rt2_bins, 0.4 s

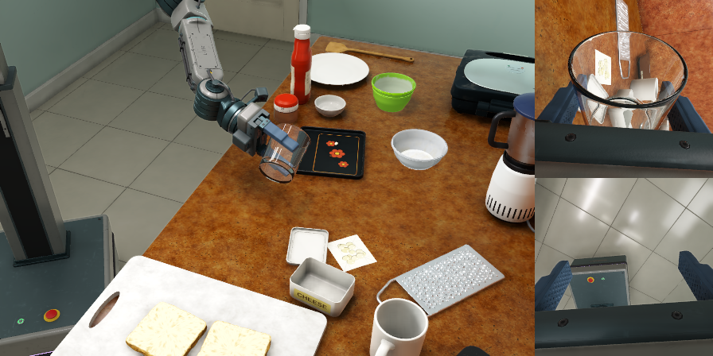R 725 -239 224, 0 0 -100, 0 -100 0, 110. L 528 690 122, 73 61 -31, 40 -2 91, 78. Camera 1413 436 793, -76 18 -62, 24 97 -1

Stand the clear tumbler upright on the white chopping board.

0 128 128 128 128 128 128 0 165 64 128 167 162 103 98
